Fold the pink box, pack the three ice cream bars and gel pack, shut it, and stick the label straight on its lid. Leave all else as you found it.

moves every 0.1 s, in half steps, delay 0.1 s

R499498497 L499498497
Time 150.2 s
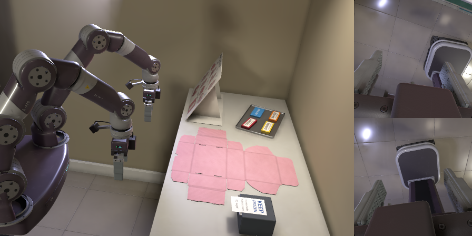C528 R467676488499600499500499400094e418582457 L482679595500600499499499400094e433589561

R499496497 L499494497
R498488499e500490500 L499486497e500490500
R496476499e500476500 L498476499e500476500
R497466497e502466501 L498466499e502466501
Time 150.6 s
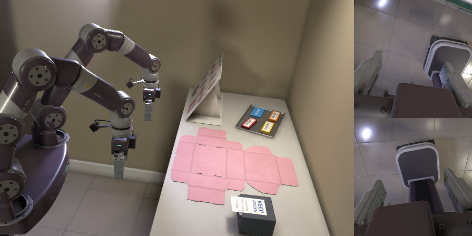C528 R467674489499600499500499400094e418581457 L483678595500600499499499400094e432588561

R499458497e500460500 L497458497e500460500
R499450497e498458499 L499448497e497456497
R499448497e496456499 L499446497e497456497
R498452499e498458499 L497450497e498456499
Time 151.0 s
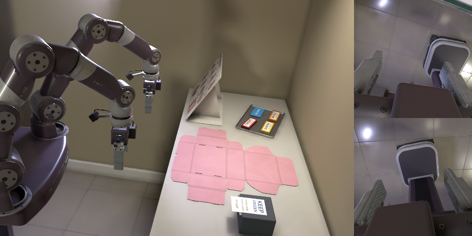C528 R467665488499600499500499400094e417572456 L483668595500600499499499400094e432580561

R498456499e500458500 L498456499e500458500
R499456497e500458500 L498456499e502460501
R497458497e500458500 L499456497e500458500
R497456497e500456500 L499454497e500458500
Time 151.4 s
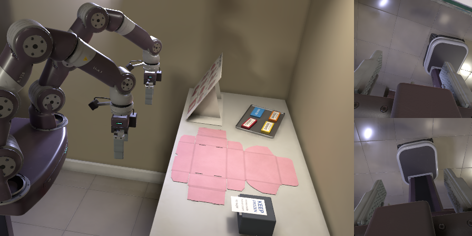C528 R467655488499600499500499400094e417563456 L482658595500600499499499400094e432570561

R497456497e500456500 L497454497e500458500
R498456499e502458501 L497454497e500458500
R498456499e502458501 L498456499e500458500
R499458497e502458501 L498456499e502460501
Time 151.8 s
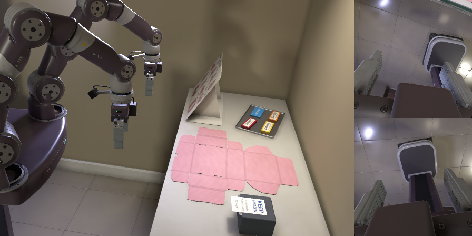C528 R467645489499600499500499400094e417554456 L482649595500600499499499400094e432561561

R497460497e500458500 L499458497e500460500
R497456497e500458500 L497456497e500460500
R499456497e500458500 L497456497e500458500
R499456497e500458500 L497454497e500458500
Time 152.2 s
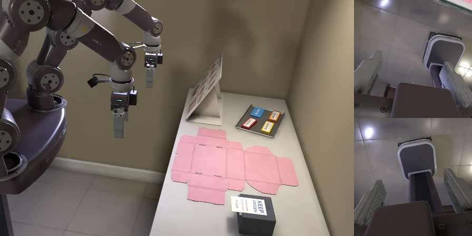C528 R467636488499600499500499400094e417544456 L482639595500600499499499400094e432552561

R498458499e500458500 L499456497e500460500
R498458499e502458501 L499458497e502460501
R497464497e504460501 L498464499e501462503
R497476497e503466503 L496474499e503468503
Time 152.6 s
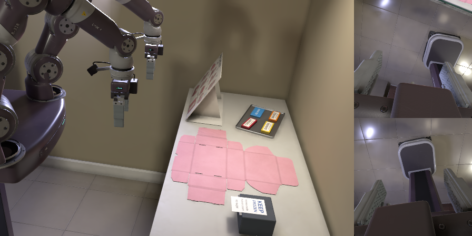C528 R467626489499600499500499400094e418533456 L483630595500600499499499400094e432540561

R497486497e502482501 L497486497e502482501
R497494497
hold
hold
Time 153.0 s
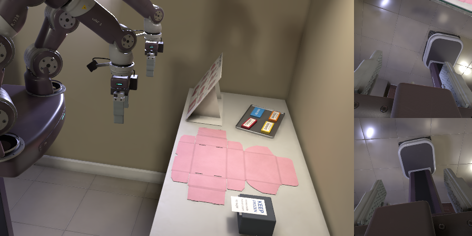C528 R467625488499600499500499400094e418531457 L483629595500600499499499400094e433538561

hold
hold
B502504499
B506512498
B510521496
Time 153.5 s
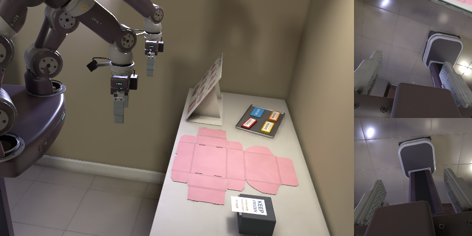C528 R467625489499600500499500400094e419531459 L483628596500600500499500400094e434538563

L502502507 B514528494
B518536493
B521543492
B524548490
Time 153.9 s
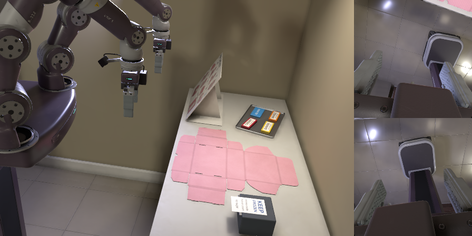C528 R474625501499600499498499400094e424531468 L492628607500600500497500400094e440538573

B527553489
B528557489
B530559488
B531561488
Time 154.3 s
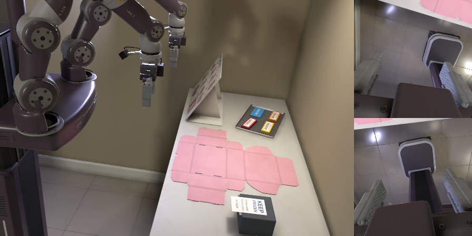C528 R488625525499600499494499400094e438531496 L510628630500600499493499400094e459538599

B531562488
B530561488
B529558488
B528555489
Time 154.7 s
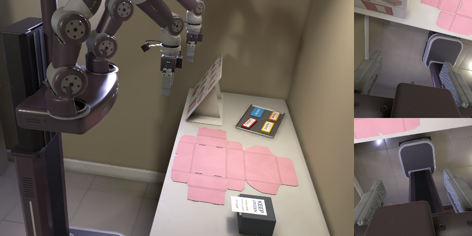C528 R504625547499600499490499400094e452531520 L530629652499600499489499401094e477538623

B525551490
B522545491
B520539492
B516532494
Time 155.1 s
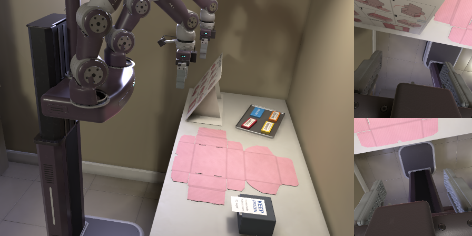C528 R514625562499600499488499401094e461531534 L543628666499600499487499401094e487538636

B512525495
B508516497
B504508499
hold
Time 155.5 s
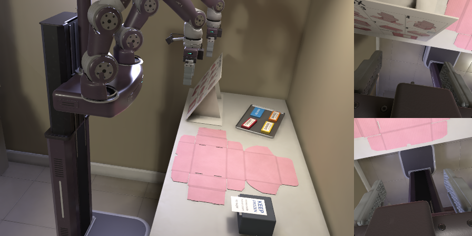C528 R520625570499600499486499401094e467530544 L550629673499600499486499401094e495538646

hold
hold
hold
hold
